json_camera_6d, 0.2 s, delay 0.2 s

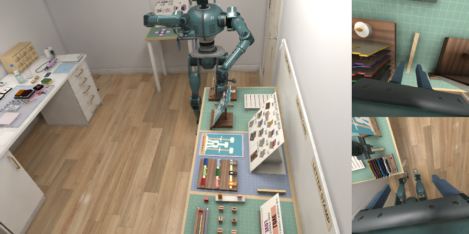R 86 -492 1906, 13 75 65, -98 -1 22, 110. L 339 -148 1956, 13 74 65, -30 66 -69, 30. Base. Camera 1283, -13 -75 -65
{"right": {"position": [0.086, -0.492, 1.906], "rotation": [-0.171, 0.660, -0.731, -0.976, -0.014, 0.216], "gripper": 0.110}, "left": {"position": [0.339, -0.148, 1.956], "rotation": [0.944, 0.105, -0.313, -0.302, 0.659, -0.689], "gripper": 0.030}, "base": [0.000, 0.000, 0.000]}

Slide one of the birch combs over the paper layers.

{"right": {"position": [0.086, -0.492, 1.906], "rotation": [-0.171, 0.660, -0.731, -0.976, -0.013, 0.217], "gripper": 0.110}, "left": {"position": [0.341, -0.139, 1.963], "rotation": [0.945, 0.104, -0.311, -0.299, 0.659, -0.690], "gripper": 0.030}, "base": [0.000, 0.000, 0.000]}
